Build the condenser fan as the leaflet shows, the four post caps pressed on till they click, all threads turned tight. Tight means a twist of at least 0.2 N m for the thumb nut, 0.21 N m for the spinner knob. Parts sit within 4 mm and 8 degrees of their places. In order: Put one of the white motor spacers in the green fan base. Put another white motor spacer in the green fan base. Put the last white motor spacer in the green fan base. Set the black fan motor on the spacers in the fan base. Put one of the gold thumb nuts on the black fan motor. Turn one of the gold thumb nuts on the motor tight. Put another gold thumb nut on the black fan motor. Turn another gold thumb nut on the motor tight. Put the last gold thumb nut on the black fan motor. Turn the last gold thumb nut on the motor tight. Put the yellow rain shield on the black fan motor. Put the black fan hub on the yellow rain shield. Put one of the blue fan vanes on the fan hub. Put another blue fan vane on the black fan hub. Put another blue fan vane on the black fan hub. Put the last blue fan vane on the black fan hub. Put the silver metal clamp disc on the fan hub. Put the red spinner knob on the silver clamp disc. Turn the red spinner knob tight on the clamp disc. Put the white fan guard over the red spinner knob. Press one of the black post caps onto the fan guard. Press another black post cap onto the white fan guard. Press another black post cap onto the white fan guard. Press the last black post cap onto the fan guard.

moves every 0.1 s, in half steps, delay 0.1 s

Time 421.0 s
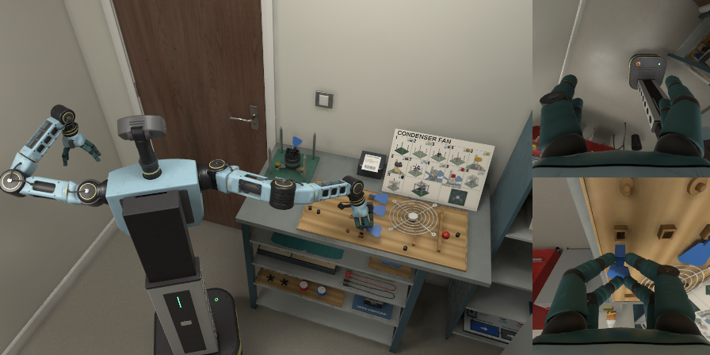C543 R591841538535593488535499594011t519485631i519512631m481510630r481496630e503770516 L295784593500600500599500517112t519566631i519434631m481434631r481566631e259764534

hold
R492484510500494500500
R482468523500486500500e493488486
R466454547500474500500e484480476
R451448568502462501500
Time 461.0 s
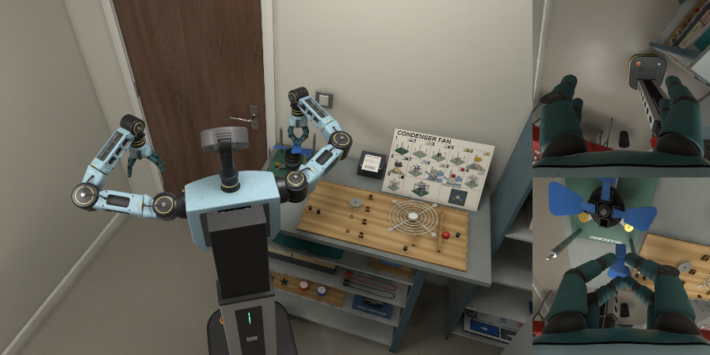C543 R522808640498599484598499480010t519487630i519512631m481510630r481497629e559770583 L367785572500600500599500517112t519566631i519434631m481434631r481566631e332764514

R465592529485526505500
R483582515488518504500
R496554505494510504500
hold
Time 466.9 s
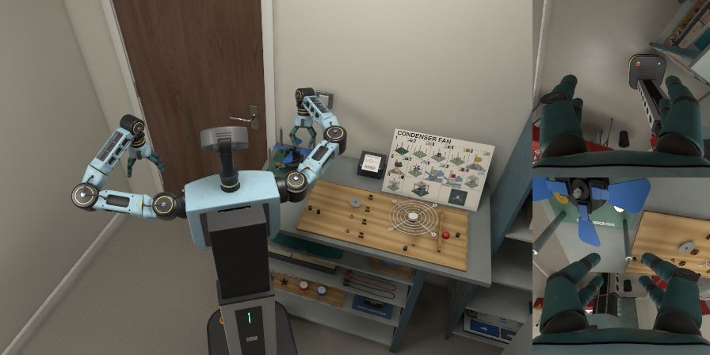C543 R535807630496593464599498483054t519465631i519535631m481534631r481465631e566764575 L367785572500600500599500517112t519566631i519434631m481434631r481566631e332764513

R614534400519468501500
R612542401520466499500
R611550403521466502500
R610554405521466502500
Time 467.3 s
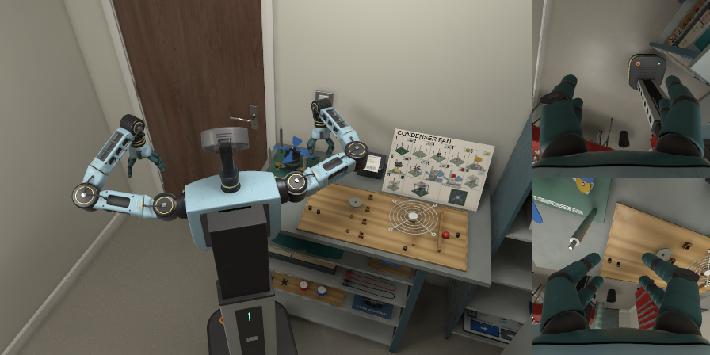C543 R554813615501597476600499501054t519465631i519535631m481535631r481465631e580772554 L367784572500600500598500517112t519566631i519434631m481434631r481566631e332764514

R610560405520468504500
R608566406520468504500
R604574409520470504500
R600584413518470503500
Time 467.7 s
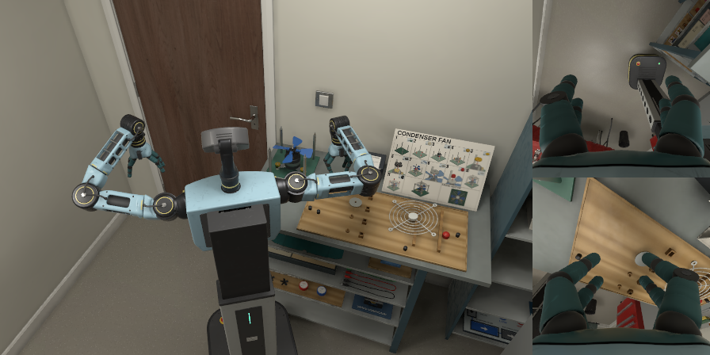C543 R572823600502599488598500520054t519465631i519535631m481535631r481465631e584782529 L367784572500600500599500517112t519566631i519434631m481434631r481566631e332764514

R590596422516474504500
R575604433514478503500
R551598454510484502500
R528582473508488501500e487512462
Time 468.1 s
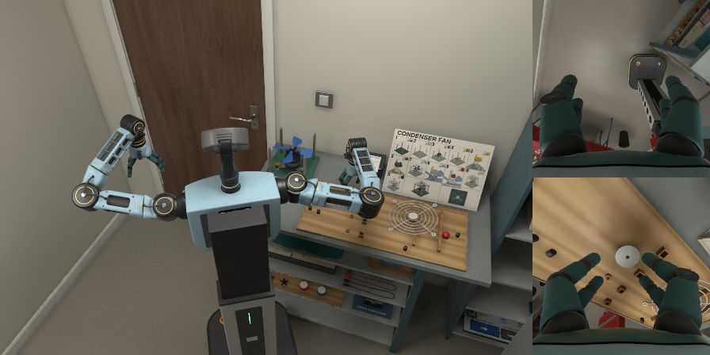C543 R587839588500600497594501534054t519465631i519535631m481535631r481465631e581786512 L367784572500600500599500517112t519566631i519434631m481434631r481566631e332764514

R512552486
hold
hold
hold
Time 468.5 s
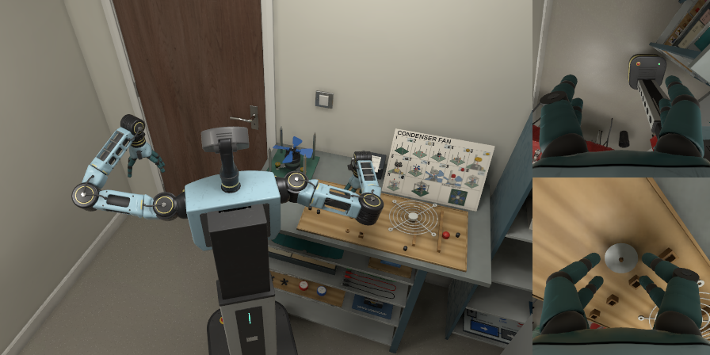C543 R589848586500600500593500538054t519465631i519535631m481535631r481465631e581787510 L367785572500600500599500517112t519566631i519434631m481434631r481566631e332764514

R498500499
hold
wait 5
R501512498
R501524498
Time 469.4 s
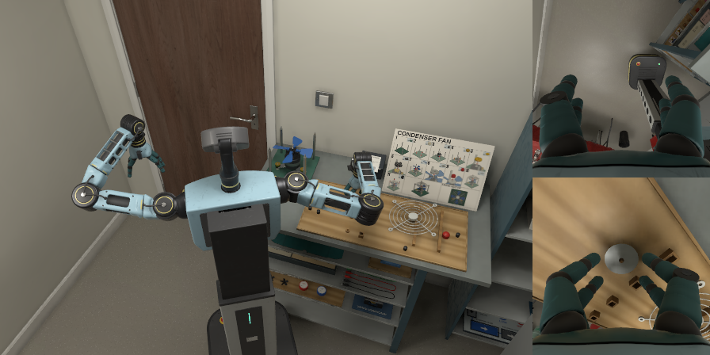C543 R589848586500600500593500538054t519465631i519535631m481535631r481465631e581787510 L367785572500600500599500517112t519566631i519434631m481434631r481566631e332764514

R501536498
R500540500
R499534497
R499526497e499508502
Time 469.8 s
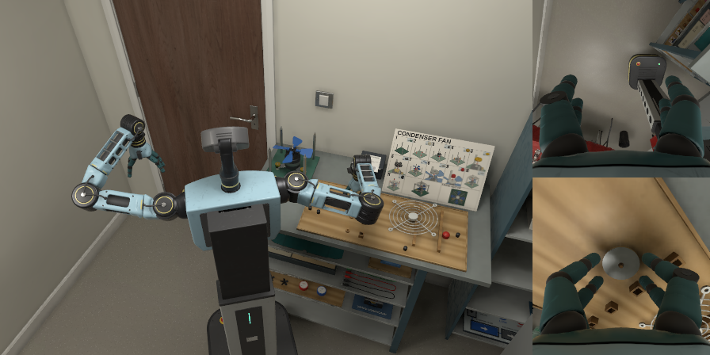C543 R589854586500600500593500538054t519465631i519535631m481535631r481465631e581786511 L367784572500600500599500517112t519566631i519434631m481434631r481566631e332764514

R499514497
hold
hold
Rt500506500i500494500m500494500r500506500
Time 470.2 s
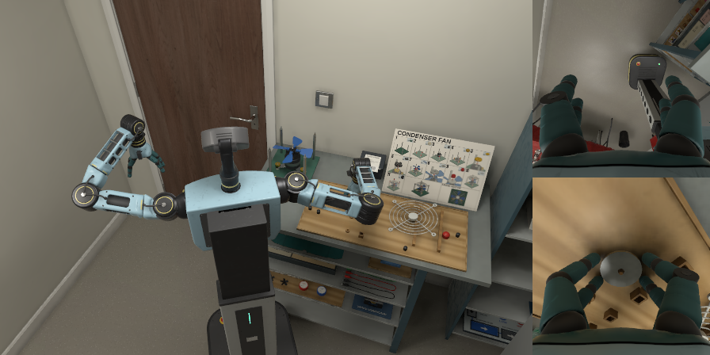C543 R589857586500600500593500538054t519465631i519535631m481535631r481465631e581787511 L367785572500600500599500517112t519566631i519434631m481434631r481566631e332764514

Rt500512500i500488500m500488500r500512500
Rt500512500m500488500r500512500
Rt500511500i500488500m500488500r500512500
Rt500505498i500493498m500492498r500507498
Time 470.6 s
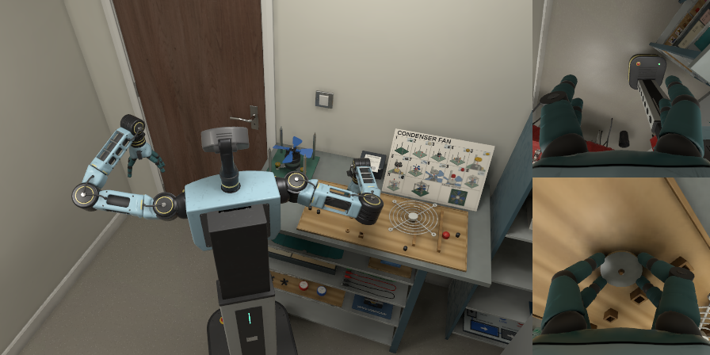C543 R589857586500600500593500538040t519473632i519528631m481528632r481472631e581787511 L367785572500600500599500517112t519566631i519434631m481434631r481566631e332764514

Rt500510496i500483495m500482494r500516495
Rt500516494i500475491m500474490r500523491
R501494498m500475491
R501488498
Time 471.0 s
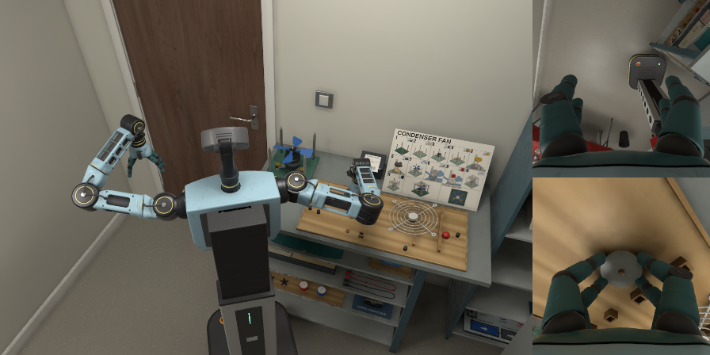C543 R589857586500600500593500538037t519474631i519527631m481527631r481473631e581787511 L367785572500600500599500517112t519566631i519434631m481434631r481566631e332764514

R499482497t499515496
R499478497
R498474499
R500468500
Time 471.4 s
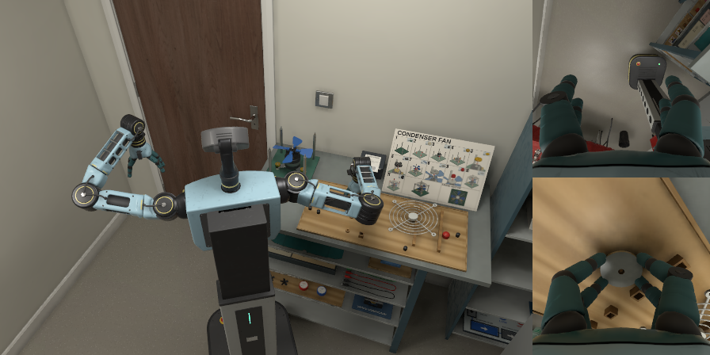C543 R589854586500600500593500538037t519474631i519527631m481527631r481473631e581787511 L367785572500600500599500517112t519566631i519434631m481434631r481566631e332764514

R501462498
R501458498
R499460497
R498468499e499504497
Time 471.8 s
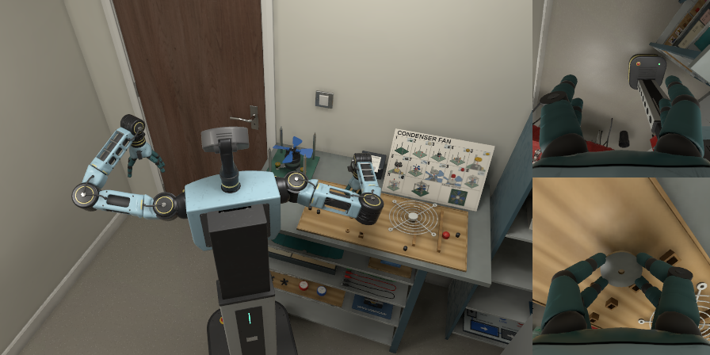C543 R589848586500600500593500538037t519474631i519527631m481527631r481473631e581786510 L367785572500600500599500517112t519566631i519434631m481434631r481566631e332764514

R498480499
hold
hold
hold
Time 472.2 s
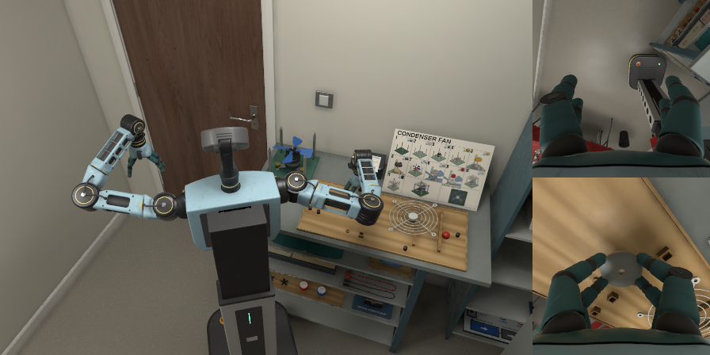C543 R589845586500600500593500538037t519474631i519527631m481527631r481473631e581787510 L367785572500600500599500517112t519566631i519434631m481434631r481566631e332764514

hold
R499498497
hold
R497498497
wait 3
R497476501
R494452504500504500500
R480424518500510500500
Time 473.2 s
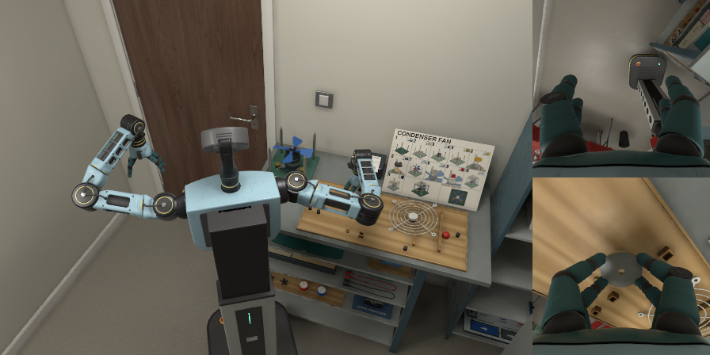C543 R589843586500600500593500537037t519474631i519527631m481527631r481473631e581786510 L367784572500600500599500517112t519566631i519434631m481434631r481566631e332764514

R465406533500514500500e512490535
R443400555500520500500e516488561
R426402571500524500500e518480587
R411414585500528500500e517472602
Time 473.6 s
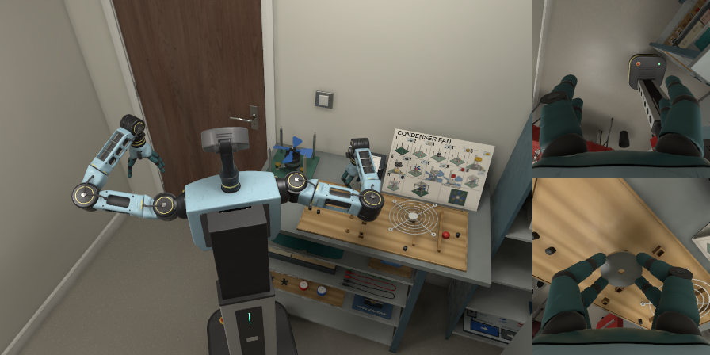C543 R583828592500600500596500529037t519474631i519527631m481527631r481473631e583784518 L367784572500600500599500517112t519566631i519434631m481434631r481566631e332764514

R404424593500530500500e511462617
R398436597500530500500e502458622
R398444597500532500500
R395450598500532500500
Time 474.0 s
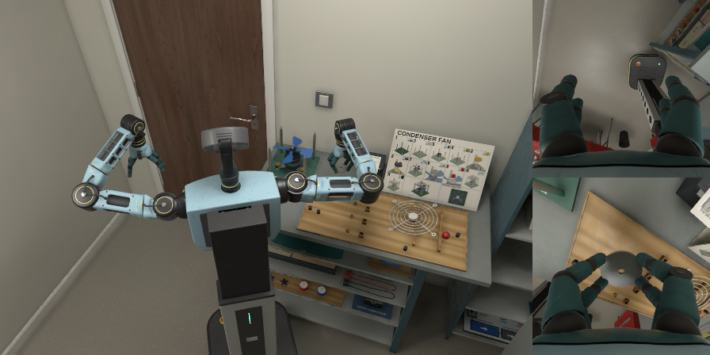C543 R567816608501600500599500513037t519474631i519527631m481527631r481473631e584778538 L367785572500600500599500517112t519566631i519434631m481434631r481566631e332764514

R395456600500534500500
R392462601502534501500
R392466601502534501500
R391474602503532499500
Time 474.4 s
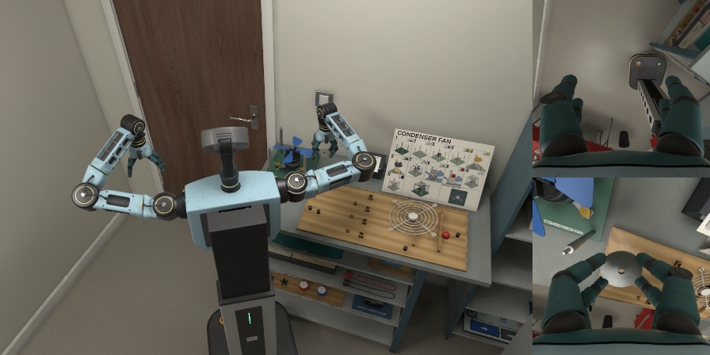C543 R550809624501600499600499494037t519474631i519527631m481527631r481473631e578770559 L367785572500600500599500517112t519566631i519434631m481434631r481566631e332764514

R391482602503530499500e421456615
R394496601503528499500
R400510597503526499500
R415534582502522501500
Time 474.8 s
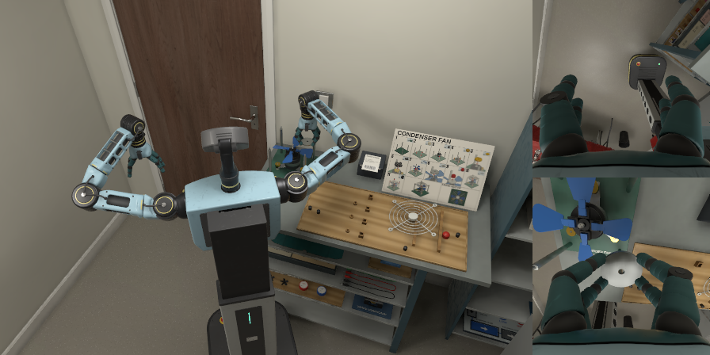C543 R532807642501600498597499477037t519474631i519527631m481527631r481473631e564763577 L367785572500600500599500517112t519566631i519434631m481434631r481566631e332764514

R432556565504518502500
R457568543504512502500
R478568523504510500500
R493548508
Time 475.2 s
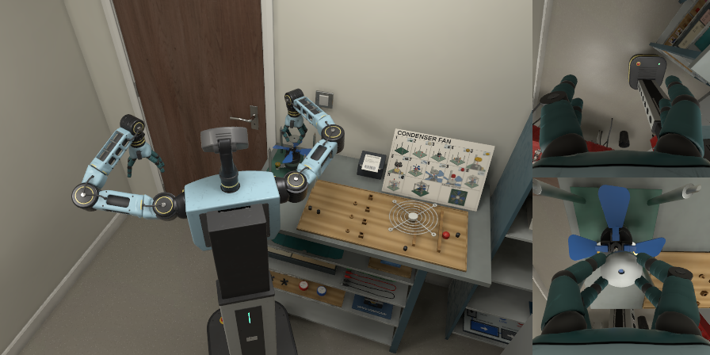C543 R521815652501600498594499467037t519474631i519527631m481527631r481473631e555765585 L367785572500600500599500517112t519566631i519434631m481434631r481566631e332764514

hold
hold
hold
R501500498
